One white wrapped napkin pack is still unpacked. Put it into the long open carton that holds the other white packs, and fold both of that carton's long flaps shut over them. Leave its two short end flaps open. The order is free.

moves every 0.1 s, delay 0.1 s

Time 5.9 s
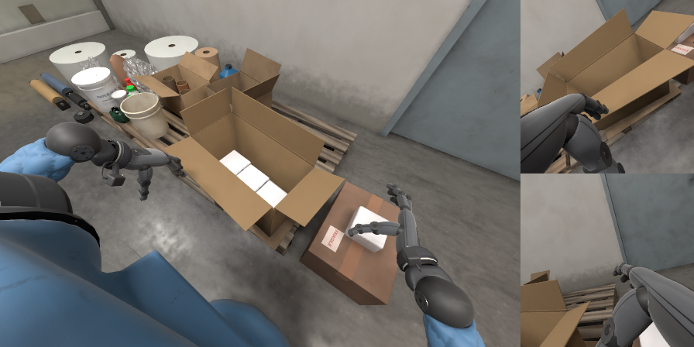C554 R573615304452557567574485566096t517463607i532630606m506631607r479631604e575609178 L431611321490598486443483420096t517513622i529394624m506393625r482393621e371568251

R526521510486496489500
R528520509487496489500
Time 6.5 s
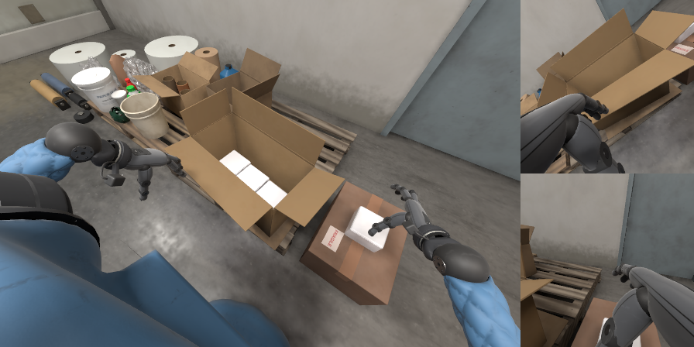C554 R593630310467585541564488576096t517463607i532630606m506631607r479631604e592599192 L431611321490598486443483420096t517513622i529394624m506393625r482393621e371568251

R525533506489497490500
R518541505492498492500
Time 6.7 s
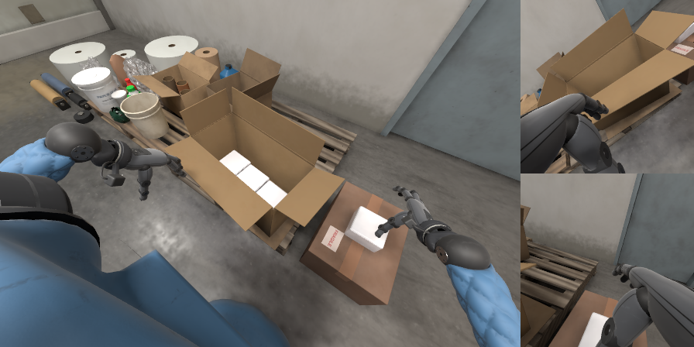C554 R599637311473591531561491579096t517463607i532630606m506631607r479631604e595596196 L431611321490598486443483420096t517513622i529394624m506393625r482393621e371568251

R509547503495499495500
R501545502
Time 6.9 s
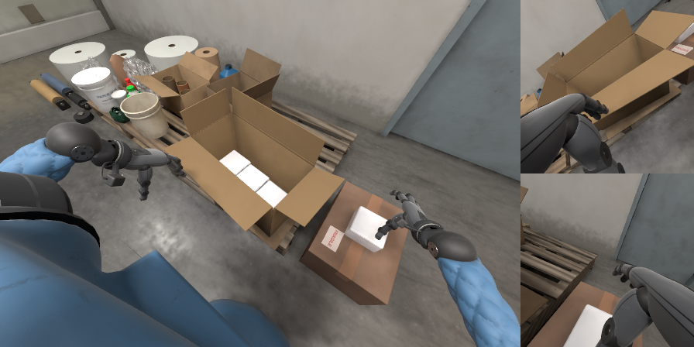C554 R603647312477594526559492580096t517463607i532630606m506631607r479631604e595596201 L431611321490598486443483420096t517513622i529394624m506393625r482393621e371568251

R498536502
R498523501
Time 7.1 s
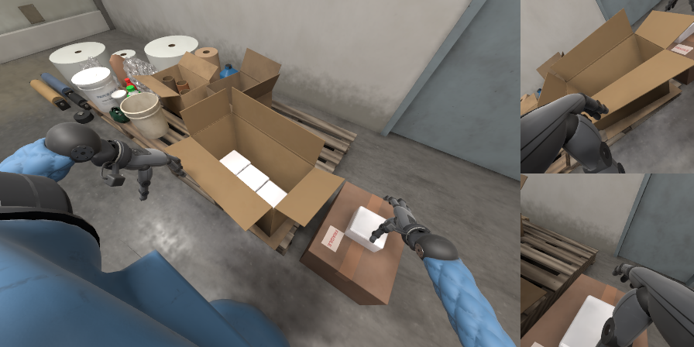C554 R603657312478594525559493581096t517463607i532630606m506631607r479631604e592597203 L431611321490598486443483420096t517513622i529394624m506393625r482393621e371568250

R498510499
hold
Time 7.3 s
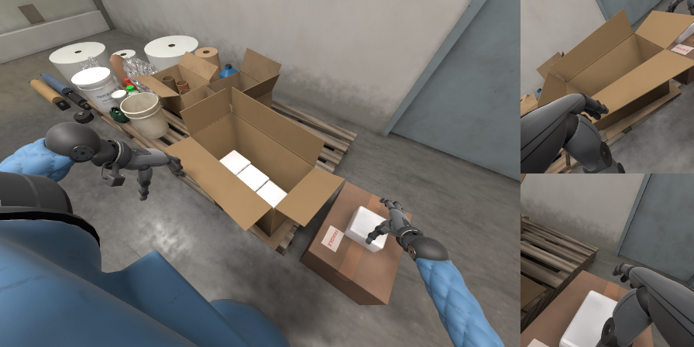C554 R603661313478594525559492580096t517463607i532630606m506631607r479631604e590598205 L431611321490598486443483420096t517513622i529394624m506393625r482393621e371568250

hold
hold
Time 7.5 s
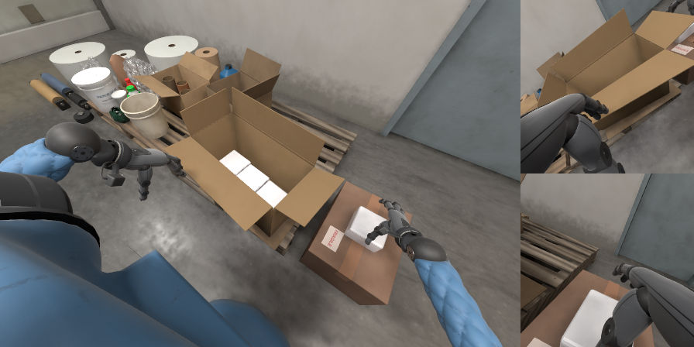C554 R603661312478594525559492580096t517463607i532630606m506631607r479631604e589599205 L431611321490598485443483420096t517513622i529394623m506393625r482393621e371568250

hold
hold
R500497499
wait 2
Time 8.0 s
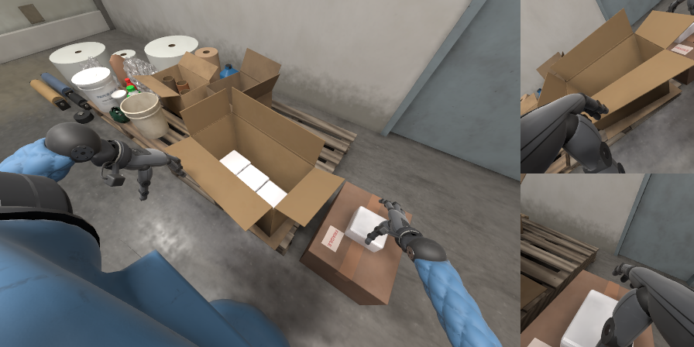C554 R603661312478594525559492580096t517463607i532630606m506631607r479631604e589599205 L431611321490598485443483420096t517513622i529394624m506393625r482393621e371568250

hold
R502507501
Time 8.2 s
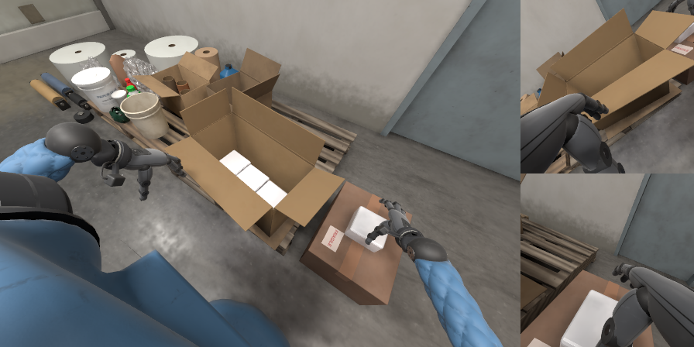C554 R603661312478594525559492580096t517463607i532630606m506631607r479631604e589599205 L431611321490598485443483420096t517513622i529394624m506393625r482393621e371568250

R505517503
R504523503
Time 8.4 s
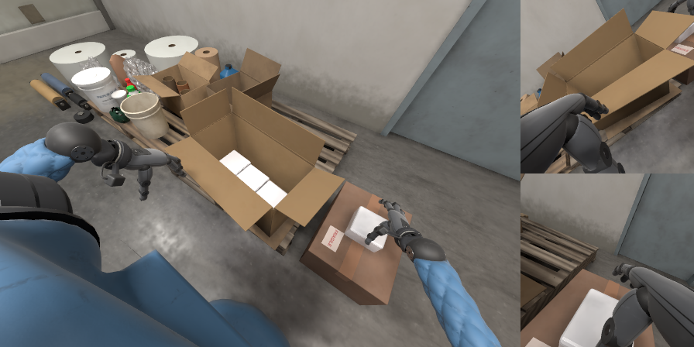C554 R603664313478594525559492580096t517463607i532630606m506631607r479631604e589599206 L431611321490598486443483420096t517513622i529394624m506393625r482393621e371568251

R503525502
R501526501500499500500
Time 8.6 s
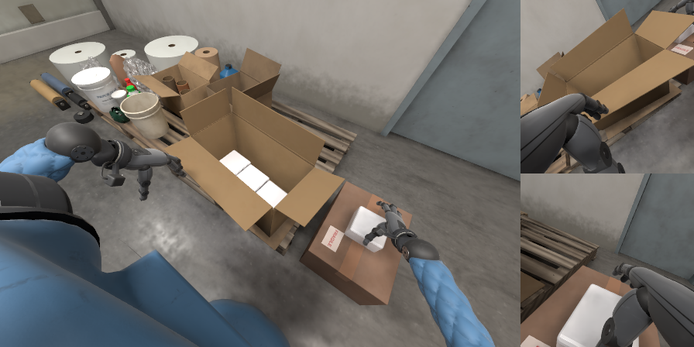C554 R604669314478594525559492580096t517463607i532630606m506631607r479631604e588598209 L431611321490598485443483420096t517513622i529394623m506393625r482393621e371568251

R500525500t500502501i500496503m500497503r500497503
R500521499t500506506i499491508m500491508r501491507
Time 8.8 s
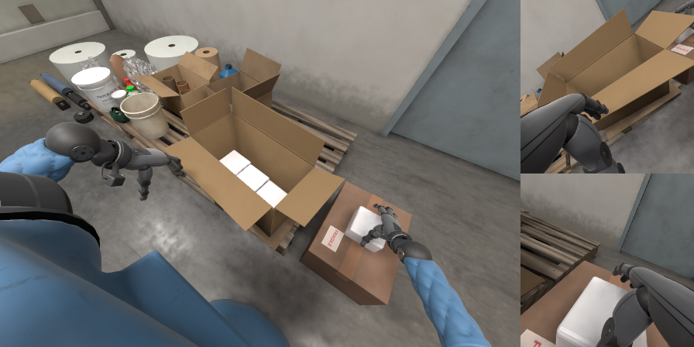C554 R604676314477594525558493581096t517463607i532630606m506631607r479631604e586598213 L431611321490598486443483420096t517513622i529394623m506393625r482393621e371568250

R500517499t500511509i498487510m500488510r501488510
R500509499t500511508i499492506m500489508r501489508
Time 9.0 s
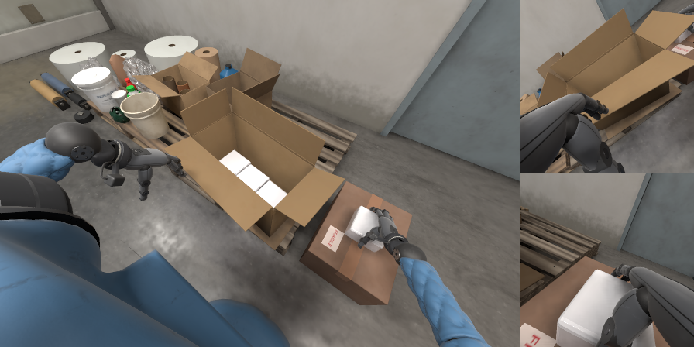C554 R604680314477594525558493581096t517466609i531625611m506626612r480626608e585597217 L431611321490598486443483420096t517513622i529394624m506393625r482393621e371568251

Rt499506505i499493505m500494504r501495504
Rt499505503i500496502m500499500r501493504
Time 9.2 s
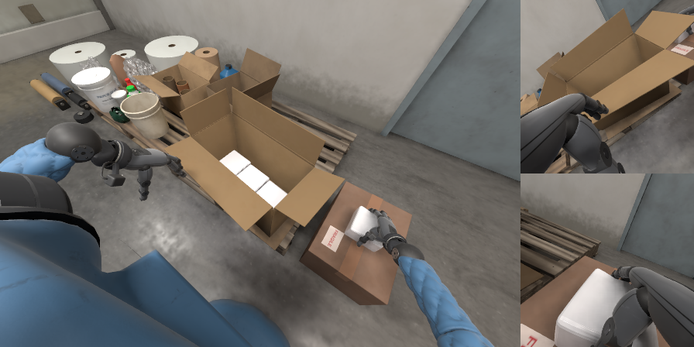C554 R605681315478594525558492581096t518470613i531621614m506619617r481621613e584596221 L431611321490598486443483420096t517513622i529394623m506393625r482393621e371568251

Rt499515508i499489505m500496501r501494504
Rt499527510i499483507m500492502r501493504
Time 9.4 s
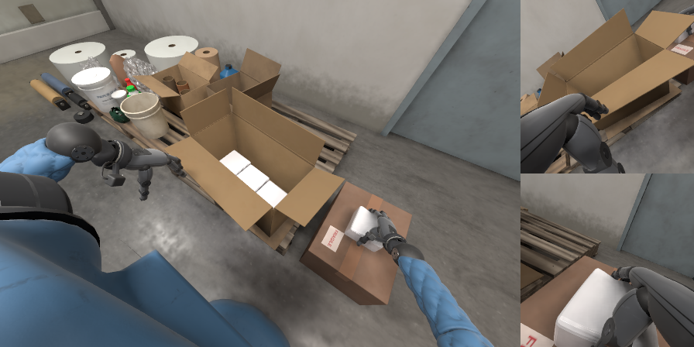C554 R605682315478594525558492581096t518472615i531620615m506619617r481619614e584596221 L431612321490598485443483420096t517513622i529394623m506393625r482393621e371568251

Rt499530510i499482506m500492502
Rt499533506i498477508m500486505r500495502
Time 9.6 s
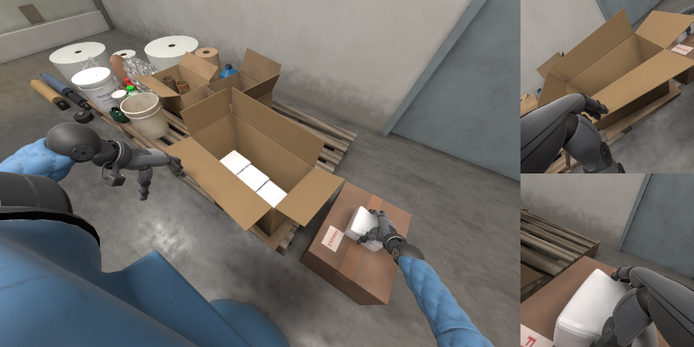C554 R605681315478594526558491581096t518482620i530614618m506615618r481617615e584596221 L431612321490598485443483420096t517513622i529394624m506393625r482393621e371568251

Rt500530503i499479507m500487505r500495502
Ri499482506
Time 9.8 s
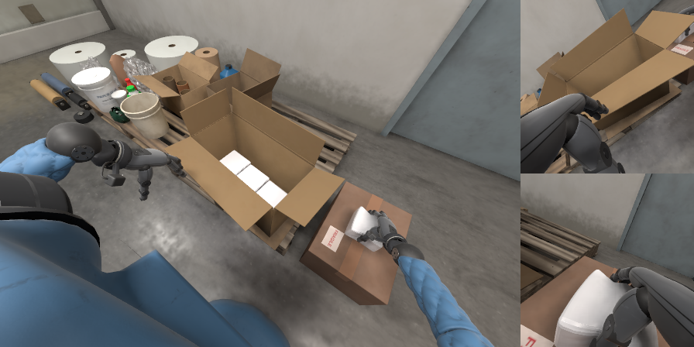C554 R605681315478594526558491581096t517491622i529608620m506610620r481616616e584596221 L431612321490598485443483420096t517513622i529394624m506393625r482393621e371568251

Rt500523502i499484505
Ri499485504
Ri499485504
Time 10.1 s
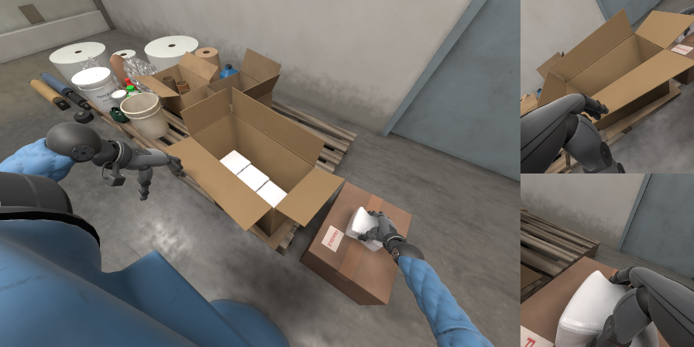C554 R606681315478594526558491581094t518496623i529606622m506608622r481614616e584596221 L431611321490598485443483420096t517513622i529394624m506393625r482393621e371568251

Rt500520502m500493502
hold
Rt500524502i499482505m500489503
Ri499481505
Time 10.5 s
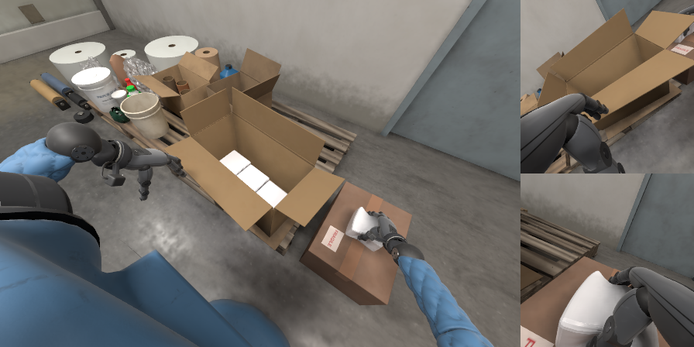C554 R606681315478594526558491581092t518497623i529604623m506607623r481614616e584596221 L431611321490598485443483420096t517513622i529394623m506393625r482393621e371568251

Rt500526503i499480505m500488502
Ri499481504
